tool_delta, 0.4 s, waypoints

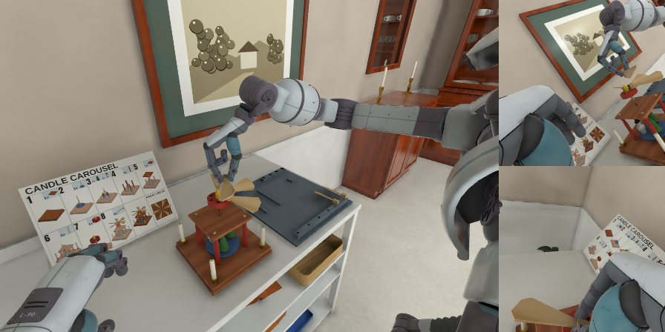R -79 351 597, 7 96 -26, -100 6 -3, 0, tips 21 43 153, 24 69 155, 9 55 79. L -234 368 243, -7 86 51, 9 51 -85, 62, tips 22 -17 153, 30 -99 154, 6 -99 154. Camera 664, -1 47 88, 100 2 0

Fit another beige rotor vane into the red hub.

R518527540501501501500t502515496i503485494m500500500 L500500500500500500501t500500500i500500500m500500500
